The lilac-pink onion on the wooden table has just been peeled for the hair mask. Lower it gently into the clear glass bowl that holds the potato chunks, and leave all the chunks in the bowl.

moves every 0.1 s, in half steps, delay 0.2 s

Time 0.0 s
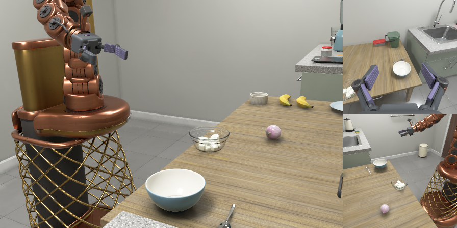C518 R455530475572529437434499425096e396471557

hold
R517512511502496501500
R545530527504490505500
R570544541507484508500
R584548549507482510500e544510488
R588550552507480510500e547512485
R589550555506478509500e552512484
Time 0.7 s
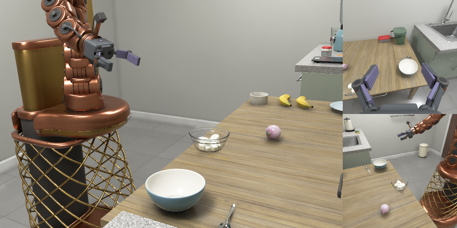C518 R466537481576534444441499419096e402472556

R588550557506478509500e558514484
R588552557506478509500e561516486
R589552555506480509500e564518486
R589550555506480509500
R589548555506480509500
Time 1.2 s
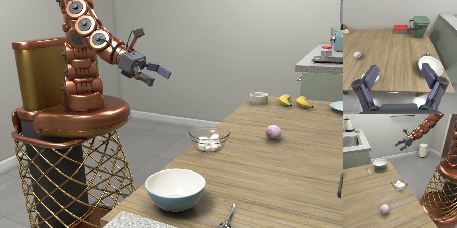C518 R490551495581544461457499410096e416476552

R588548557504480511500e572520492
R586552558503480510500e573524493
R586552558504482508500e578528497
R588550557502482507500e580530501
R587550554502482507500e580532501
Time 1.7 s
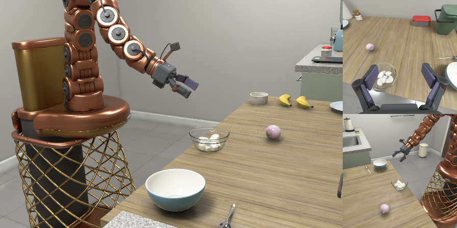C518 R514565510582552478474500403096e436481549

R587548554501482506500e582534505
R589550555502484504500e582538508
R589552555500484503500e582544508
R587550554500484500500
R586552553500484500500
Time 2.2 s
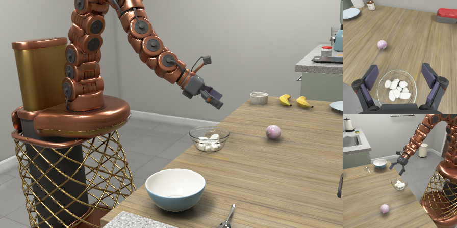C518 R538578525581558492490500401096e458490550

R587552551500484500500
R583554546501486498500
R575554540500488497500e566558505
R565552530500492497500e556556500
R556548522498494499500
